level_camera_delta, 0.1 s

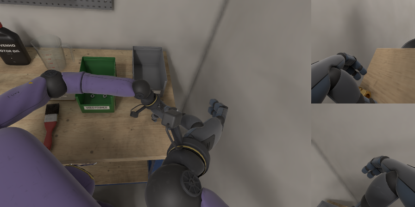R 113 331 226, -19 47 86, 98 5 19, 83, tips 17 -11 104, 26 92 107, 7 92 107. L 109 709 405, 10 99 12, -92 5 39, 53, tips 17 -6 106, 26 -74 107, 7 -74 107. Camera 1669, 9 81 58, 99 -11 0

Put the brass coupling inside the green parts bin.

R500500500 L506499505493467501499t500500500i500501500m500500500
